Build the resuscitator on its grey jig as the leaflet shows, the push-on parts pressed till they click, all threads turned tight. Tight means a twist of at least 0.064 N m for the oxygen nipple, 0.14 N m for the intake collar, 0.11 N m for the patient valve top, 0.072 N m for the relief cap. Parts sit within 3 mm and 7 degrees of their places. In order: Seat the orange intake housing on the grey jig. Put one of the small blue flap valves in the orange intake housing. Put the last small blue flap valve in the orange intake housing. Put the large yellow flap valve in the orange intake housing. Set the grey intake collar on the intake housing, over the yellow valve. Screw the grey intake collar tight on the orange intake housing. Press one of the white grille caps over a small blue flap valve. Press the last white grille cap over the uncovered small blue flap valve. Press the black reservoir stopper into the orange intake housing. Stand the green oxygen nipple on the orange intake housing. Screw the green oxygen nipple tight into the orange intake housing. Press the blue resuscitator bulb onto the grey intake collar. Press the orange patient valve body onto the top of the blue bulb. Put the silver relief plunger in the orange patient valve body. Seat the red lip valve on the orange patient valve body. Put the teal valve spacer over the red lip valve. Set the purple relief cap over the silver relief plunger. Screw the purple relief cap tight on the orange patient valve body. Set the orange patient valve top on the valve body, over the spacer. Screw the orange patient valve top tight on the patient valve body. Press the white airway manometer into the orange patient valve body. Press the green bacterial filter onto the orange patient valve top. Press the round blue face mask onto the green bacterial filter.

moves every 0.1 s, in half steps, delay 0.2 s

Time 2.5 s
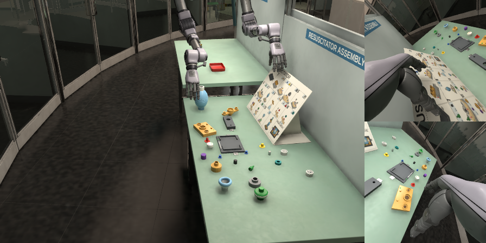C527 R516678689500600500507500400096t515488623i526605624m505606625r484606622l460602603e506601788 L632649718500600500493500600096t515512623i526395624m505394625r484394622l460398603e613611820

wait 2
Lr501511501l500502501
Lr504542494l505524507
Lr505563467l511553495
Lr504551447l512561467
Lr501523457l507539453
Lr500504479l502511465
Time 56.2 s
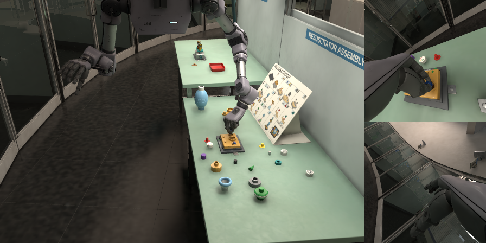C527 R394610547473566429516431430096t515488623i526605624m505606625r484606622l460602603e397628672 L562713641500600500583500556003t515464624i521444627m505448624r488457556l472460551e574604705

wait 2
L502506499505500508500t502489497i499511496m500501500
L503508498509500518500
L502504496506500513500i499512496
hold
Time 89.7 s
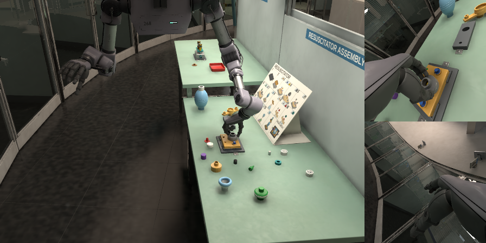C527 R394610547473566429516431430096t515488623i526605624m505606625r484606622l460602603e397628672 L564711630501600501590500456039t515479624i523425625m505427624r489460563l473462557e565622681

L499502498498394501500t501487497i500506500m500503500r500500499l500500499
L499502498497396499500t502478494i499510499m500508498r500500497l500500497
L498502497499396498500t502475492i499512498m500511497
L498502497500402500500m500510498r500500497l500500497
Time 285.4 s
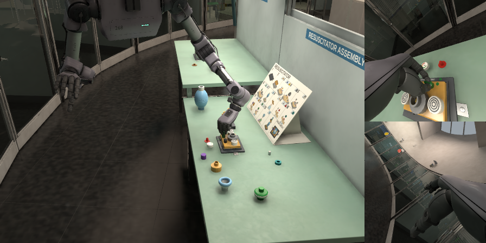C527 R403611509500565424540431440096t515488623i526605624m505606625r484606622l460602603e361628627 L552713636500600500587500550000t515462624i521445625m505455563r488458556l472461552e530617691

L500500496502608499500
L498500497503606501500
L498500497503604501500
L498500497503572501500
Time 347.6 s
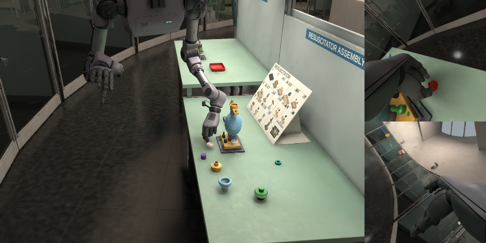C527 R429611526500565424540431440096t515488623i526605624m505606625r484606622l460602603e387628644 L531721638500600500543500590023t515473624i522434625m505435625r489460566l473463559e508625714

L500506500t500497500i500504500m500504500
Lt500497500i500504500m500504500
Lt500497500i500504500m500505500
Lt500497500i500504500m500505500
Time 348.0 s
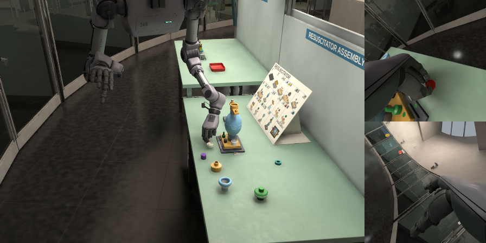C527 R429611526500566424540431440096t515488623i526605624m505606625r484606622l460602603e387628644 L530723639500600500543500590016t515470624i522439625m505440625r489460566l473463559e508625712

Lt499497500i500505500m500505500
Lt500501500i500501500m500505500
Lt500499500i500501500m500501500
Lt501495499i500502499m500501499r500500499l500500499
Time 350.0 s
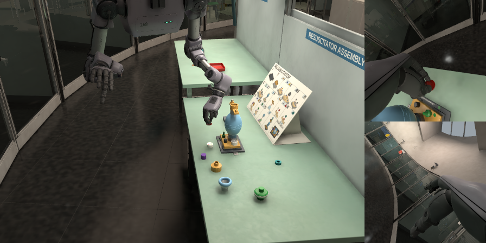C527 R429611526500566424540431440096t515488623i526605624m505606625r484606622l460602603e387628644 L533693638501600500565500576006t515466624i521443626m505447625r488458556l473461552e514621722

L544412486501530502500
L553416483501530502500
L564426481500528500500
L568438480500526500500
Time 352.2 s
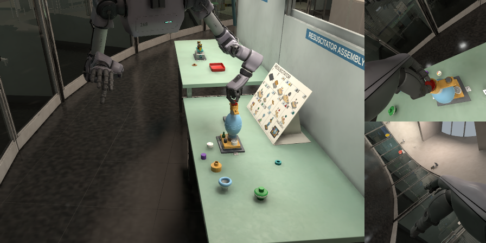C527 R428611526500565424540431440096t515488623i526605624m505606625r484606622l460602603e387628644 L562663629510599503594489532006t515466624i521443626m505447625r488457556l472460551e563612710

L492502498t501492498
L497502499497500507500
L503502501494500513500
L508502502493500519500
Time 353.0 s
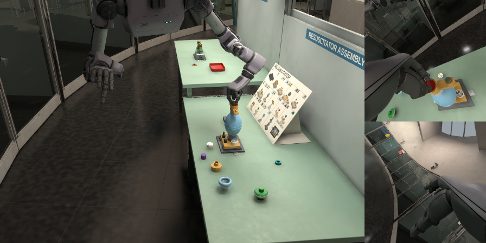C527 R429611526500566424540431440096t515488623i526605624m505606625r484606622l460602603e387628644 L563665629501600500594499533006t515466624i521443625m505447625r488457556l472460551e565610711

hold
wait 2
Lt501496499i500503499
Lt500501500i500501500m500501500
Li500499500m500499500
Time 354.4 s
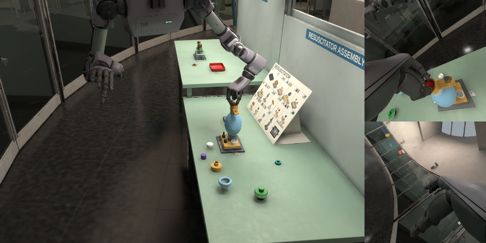C527 R429611526500566424540431440096t515488623i526605624m505606625r484606622l460602603e387628644 L563666629500600500594500533018t515472624i522437625m505440625r488457557l472460552e566609711

Lt500507500r500501505l500501504
Lt500503500r500501504
Lt500499500l500500502
hold
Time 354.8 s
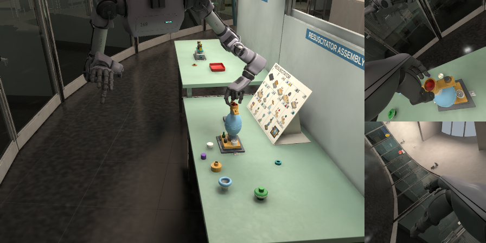C527 R429611526500566424540431440096t515488623i526605624m505606625r484606622l460602603e387628644 L563666629500600500594500533046t515485624i523424626m505423625r489459564l473462557e566609711

hold
L500498500
L500494500
L500484500
L502472499500496500500
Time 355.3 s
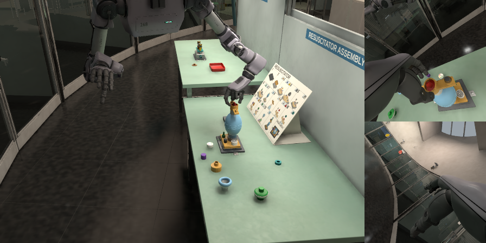C527 R429611526500566424540431440096t515488623i526605624m505606625r484606622l460602603e387628644 L563665629500600500594500533047t515484624i523422626m505422625r489460566l473462559e566609711

L511470491502490499500
L527478478500482500500
L538494464500474500500
L552510455500468500500
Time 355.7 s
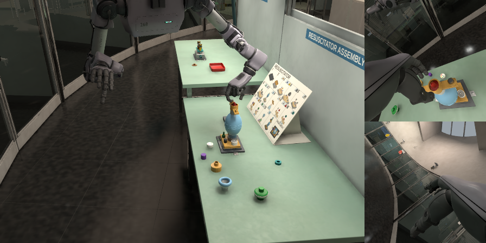C527 R429611526500566424540431440096t515488623i526605624m505606625r484606622l460602603e387628644 L565660628500600500593500538047t515484624i523422626m505422625r489460566l473462559e570604712

L552522451500466500500
L553526452500466500500
L551532453500466500500
L552538455499466498500
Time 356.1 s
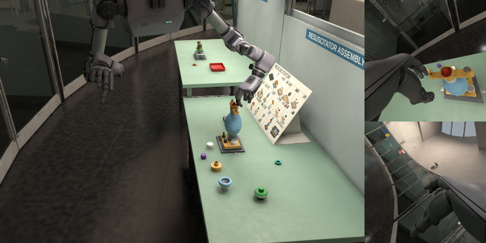C527 R429611526500565424540431440096t515488623i526605624m505606625r484606622l460602603e387628644 L576662618500600500581500559047t515484624i523422626m505422625r489460566l473462559e571607706

L549544454499464498500
L545550459499464498500
L540554463499466498500
L538558466501466497500
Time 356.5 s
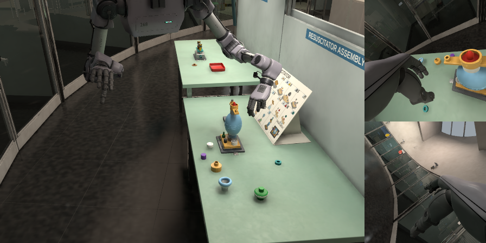C527 R429611526500565424540431440096t515488623i526605624m505606625r484606622l460602603e387628644 L587671608499600500562501578047t515484624i523422626m505422625r489460566l473462559e566615696

L535564469501464497500
L531568473499464498500
L525572479499466498500
L520572483501466497500
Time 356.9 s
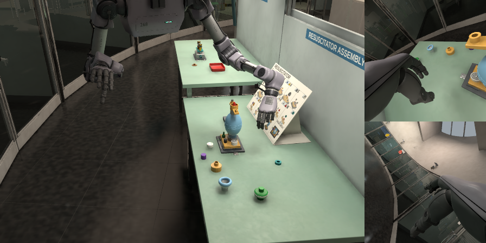C527 R429611526500565424540431440096t515488623i526605624m505606625r484606622l460602603e387628644 L595684601499600500539500592047t515484624i523422626m505422625r489460566l473462559e561620686

L515574486501466497500
L510572489501468497500
L508564495501472497500
L505556497499474498500
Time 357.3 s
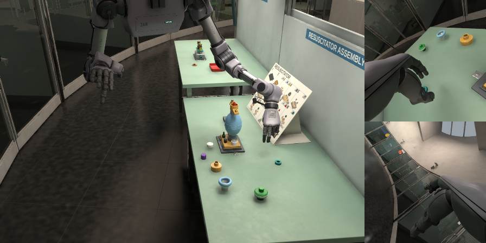C527 R429611526500565424540431440096t515488623i526605624m505606625r484606622l460602603e387628644 L599700597499600500515500599047t515484624i523422626m505422625r489460566l473462559e555624677

L502546499499478498500
L500538500499484498500
L502524499499490498500
L500512500
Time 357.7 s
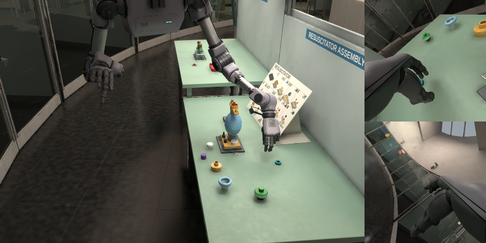C527 R429611526500566424540431440096t515488623i526605624m505606625r484606622l460602603e387628644 L600712596499600500497500600047t515484624i523422626m505422625r489460566l473462559e551626671

L500502500502498499500
hold
hold
hold
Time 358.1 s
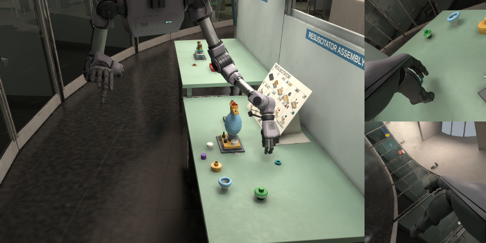C527 R429611526500566424540431440096t515488623i526605624m505606625r484606622l460602603e387628644 L600714596500600500493500600047t515484624i523422626m505422625r489460566l473462559e550626669

B504502500
B515507500
B529513501
B539516501
B539516501
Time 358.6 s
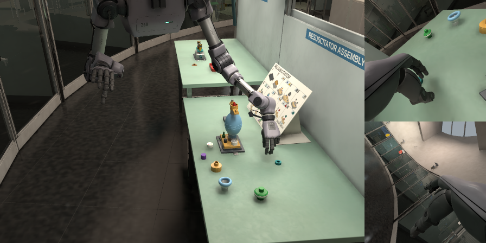C527 R430611525500566425540431440096t515488623i526605624m505606625r484606622l460602603e389628642 L601715595500600501493499600047t515484624i523422626m505422625r489460566l473462559e552626668

B530513500
B514507500
hold
hold
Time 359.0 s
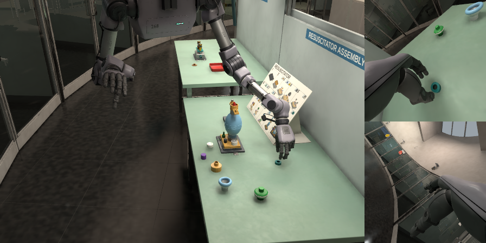C527 R444610512500565424540431440096t515488623i526605624m505606625r484606622l460602603e402628630 L615714582500600500493500600047t515484624i523422626m505422625r489460566l473462559e565626656

hold
hold
hold
hold
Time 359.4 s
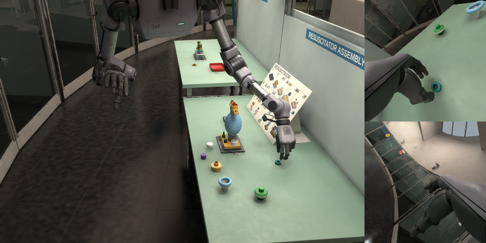C527 R444611512500566424540431440096t515488623i526605624m505606625r484606622l460602603e402628630 L615714583500600500493500600047t515484624i523422626m505422625r489460566l473462559e565626656

L500510500
L500518500
L500518500
L500512500
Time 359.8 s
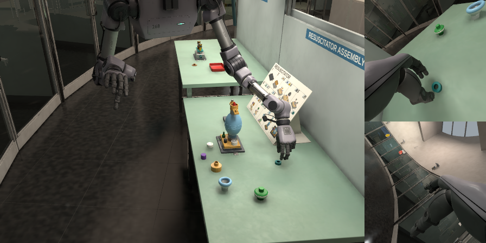C527 R444611512500566424540431440096t515488623i526605624m505606625r484606622l460602603e402628630 L615715583500600500493500600047t515484624i523422626m505422625r489460566l473462559e565626655

hold
L500502500
hold
hold
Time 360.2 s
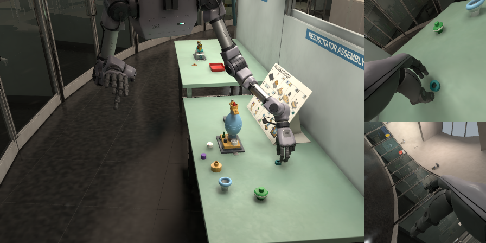C527 R444611512500566424540431440096t515488623i526605624m505606625r484606622l460602603e402628630 L615718583500600500493500600047t515484624i523422626m505422625r489460566l473462559e566625653

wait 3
L494514502t500496500i500504500m500503500
L488526500t500495500i500505500m500505500
L489526498t500495500i500505500
L494520499t500496500i499505500m500505500
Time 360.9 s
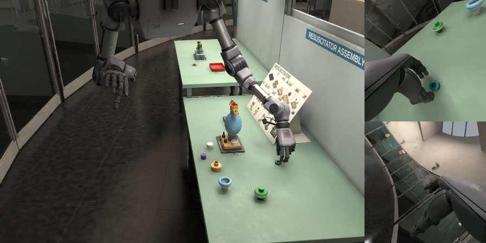C527 R444611512500566424540431440096t515488623i526605624m505606625r484606622l460602603e402628630 L615719583500600500493500600045t515483624i523423626m505423625r489460566l473462559e566625652

L498514501t500496500i499505500m500505500
L500510500t500496500i499506500m500505500
L500506500t500496500i499506500m500505500
Lt500496500i499506500m500505500
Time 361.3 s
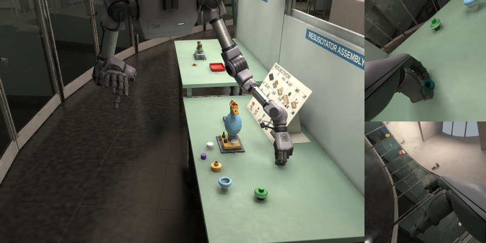C527 R444611512500565424540431440096t515488623i526605624m505606625r484606622l460602603e402628630 L613724583500600500493500600033t515478624i523430626m505429625r489460566l473462559e566624648

Lt500498500i500503500m500505500
Lt501500500i500500499m500505500
Lt501498499i500503499m500501500
L500498500t501492498i500505499m500501499
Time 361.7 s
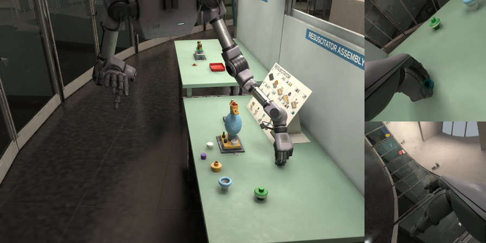C527 R444611512500566424540431440096t515488623i526605624m505606625r484606622l460602603e402628630 L613724583500600500493500600025t514475625i522435626m505435625r489460566l473462559e566624647

L500494500t500487497i499507499m500503498r500500497l500500497
L500480500500502500500t500486497i499507498m500504498
L499464503500506500500i499508498r500500497
L498460508500516500500t502488498r500500497l500500498
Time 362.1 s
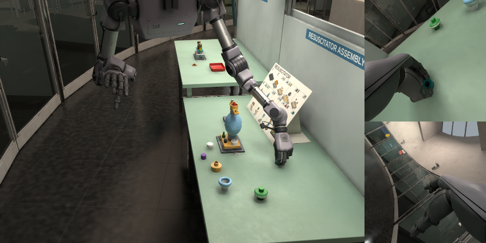C527 R444611512500566424540431440096t515488623i526605624m505606625r484606622l460602603e402628630 L613724583500600500493500600024t515474624i522435626m505436625r489460565l473462559e566624647

L499458513500526500500t503488497m500505498l500500498
L497454518498532501500t503487497i499509498r500500497l500500498
L496452527498534501500r500499497l500499498
L493454533501536502500l500499498
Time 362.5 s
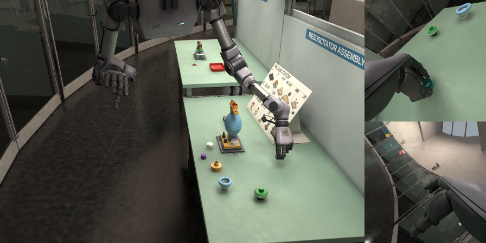C527 R444611512500566424540431440096t515488623i526605624m505606625r484606622l460602603e402628630 L613715584500600500505500600023t514474624i522436626m505436625r489460561l473462555e566626656

L494454535501538502500i499509497r500499497l500499498
L495454534500538500500
L495456537500538500500r500499498l500499498
L493458538499538503500
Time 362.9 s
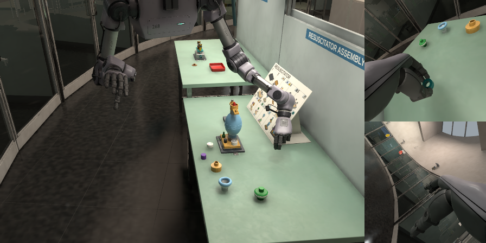C527 R444611512500566424540431440096t515488623i526605624m505606625r484606622l460602603e402628630 L611705591500600500531500595023t515474624i522436626m505436625r488458558l473461553e571624666

L495456537499538503500
L495456537501536502500
L493456538501536502500
L493458538501538502500
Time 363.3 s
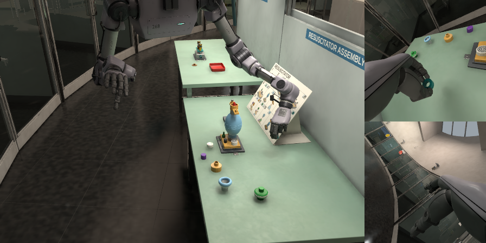C527 R444611512500566424540431440096t515488623i526605624m505606625r484606622l460602603e402628630 L610695599501600500557500582023t515474624i522436626m505436625r488458556l472460551e576620674

L495458537501538502500
L495460537501536502500
L493460538501536502500
L493458538500536500500
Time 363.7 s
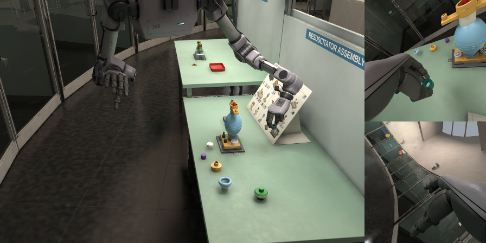C527 R444611512500566424540431440096t515488623i526605624m505606625r484606622l460602603e402628630 L609685607500600500578500562023t515474624i522436626m505436625r488458556l472460551e582615681

L494456539500538500500
L494456539501538502500
L493458538501538502500
L493458538501538502500
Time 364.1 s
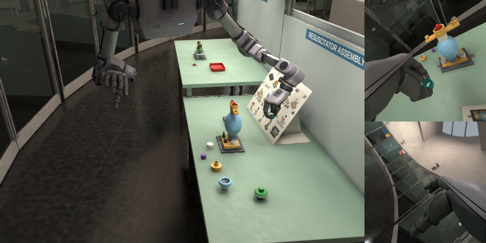C527 R444611512500566424540431440096t515488623i526605624m505606625r484606622l460602603e402628630 L607676616501600500592499538023t515474624i522436626m505436625r488458556l472460551e587609687

L493460538501536502500
L494460535501534502500
L495460534501532502500
L495466529500530500500
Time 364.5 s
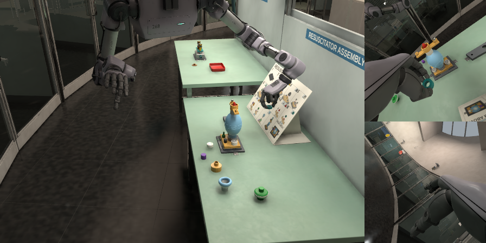C527 R444611512500566424540431440096t515488623i526605624m505606625r484606622l460602603e402628630 L606667624500600500599500510023t515474624i522436626m505436625r488458556l472460551e592601692

L494472525500526500500
L496478519501520502500
L498482515501514502500
L498490508
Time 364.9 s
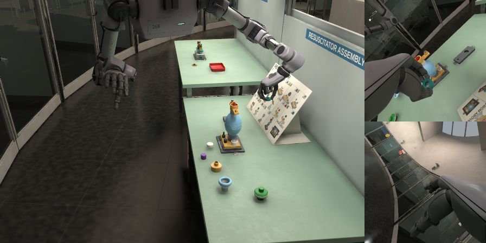C527 R444611512500566424540431440096t515488623i526605624m505606625r484606622l460602603e402628630 L604659631500600500599499487023t515474624i522436626m505436625r488458556l472460551e597593696

L499498503500502500500
hold
hold
B499499500
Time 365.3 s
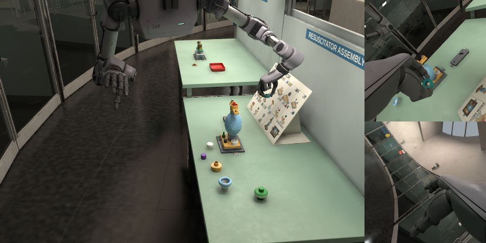C527 R444611512500566424540431440096t515488623i526605624m505606625r484606622l460602603e402628630 L604657633500600500598500481023t515474624i522436626m505436625r488458556l472460551e599590697

B497492500
B493479500
B487465500
B483455500
B481448500
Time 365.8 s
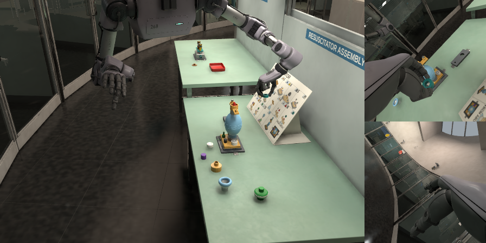C527 R441611512500566424540431440096t515488623i526605624m505606625r484606622l460602603e398628629 L601656632500600500598500481023t515474624i522436626m505436625r488458556l472460551e594590696

B481447500
B483452500
B486460500
B489471500
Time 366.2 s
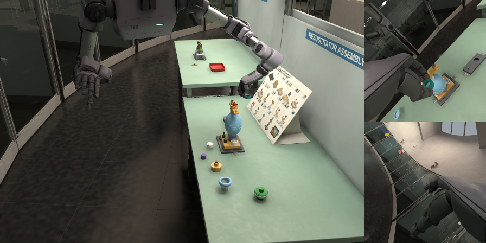C527 R416611510500565424540431440096t515488623i526605624m505606625r484606622l460602603e375628628 L576657631500600500598500481023t515474624i522436626m505436625r488458556l472460551e571590695

B494485500
hold
hold
hold
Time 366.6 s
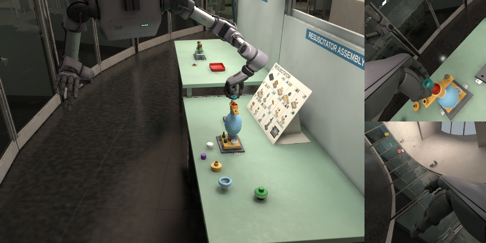C527 R402611509500566424540431440096t515488623i526605624m505606625r484606622l460602603e360628627 L561657630500600500598500481023t515474624i522436626m505436625r488458556l472460551e557590694

hold
hold
hold
L500510500
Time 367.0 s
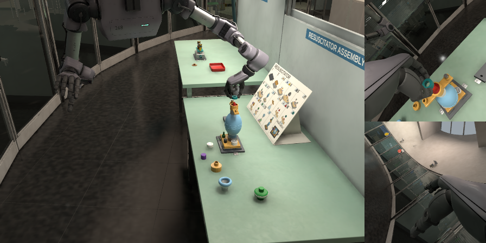C527 R403611509500566424540431440096t515488623i526605624m505606625r484606622l460602603e361628627 L563657630500600500598500481023t515474624i522436626m505436625r488458556l472460551e557590694

L500518500
L500518500
L501512502
L500506500
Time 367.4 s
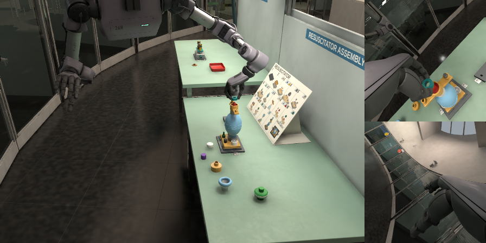C527 R403611509500566424540431440096t515488623i526605624m505606625r484606622l460602603e361628627 L563659630500600500598500481023t515474624i522436626m505436625r488458556l472460551e556592693

hold
L500500500
hold
hold
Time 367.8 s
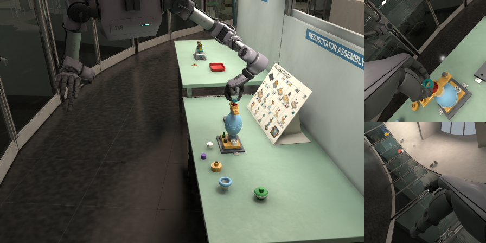C527 R403611509500565424540431440096t515488623i526605624m505606625r484606622l460602603e361628627 L563661630500600500598500481023t515474624i522436626m505436625r488458556l472460551e555594693

hold
hold
Lt501487497m500504499
hold
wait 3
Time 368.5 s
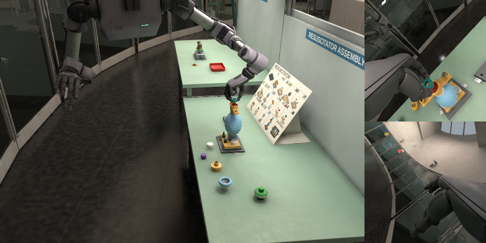C527 R403611509500566424540431440096t515488623i526605624m505606625r484606622l460602603e361628627 L563661630500600500598500481023t514474624i522436626m505436625r488458556l472460551e555594693

L502500499
hold
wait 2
L501508502
L503516501502500499500
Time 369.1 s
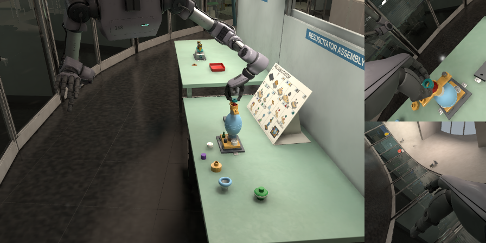C527 R403611509500566424540431440096t515488623i526605624m505606625r484606622l460602603e361628627 L563661630500600500598500481023t514474624i522436626m505436625r488458556l472460551e555594692

L500520500
L499518498
L500512500
L500508500
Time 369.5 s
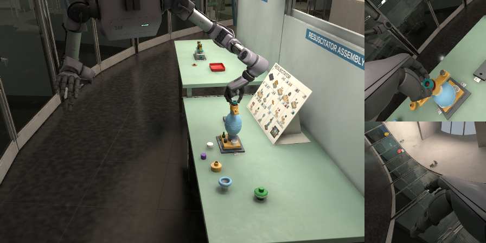C527 R403611509500566424540431440096t515488623i526605624m505606625r484606622l460602603e361628627 L563664630500600501598500481023t514474624i522436626m505436625r488458556l472460551e553598691

L500506500
hold
hold
Lt502490498i499507498m500504499
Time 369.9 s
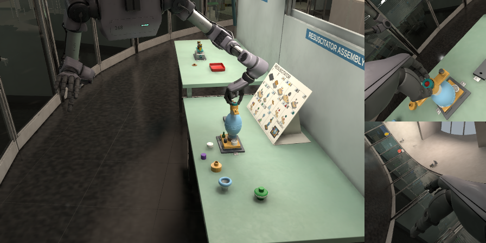C527 R403611509500566424540431440096t515488623i526605624m505606625r484606622l460602603e361628627 L563666630500600501598500481023t514474624i522436626m505436625r488458556l472460551e551600691

Lt501497499i500502499m500501499
Lt500501500i500499500m500499500
hold
Lt500501500i500499500m500499500
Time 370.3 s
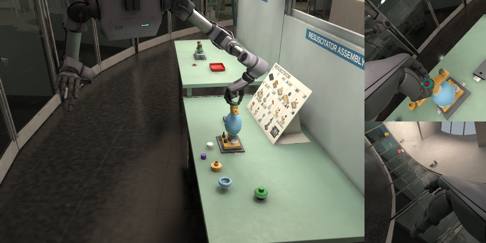C527 R403611509500566424540431440096t515488623i526605624m505606625r484606622l460602603e361628627 L563666630501600501598500481024t514474624i522435626m505436625r488458556l472460551e551600691

Li500499500m500499500
Lt500503500i500497500m500497500
Lt500506500i501493500m500493500r500501503l500501502
Lt501508500i501490500m500490500r500502506l501502505
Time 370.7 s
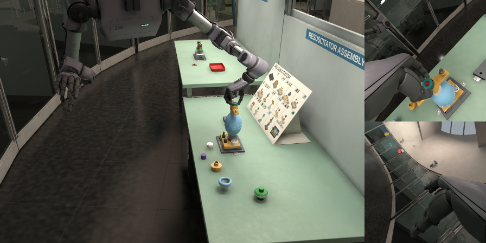C527 R403611509500566424540431440096t515488623i526605624m505606625r484606622l460602603e361628627 L563666630500600501598500481027t514476624i522433626m505434625r488458556l472460551e551600691

Lt501505500r500503507l501502506
Li500496499r500501506l500501505
Lr500500504l500500504
hold
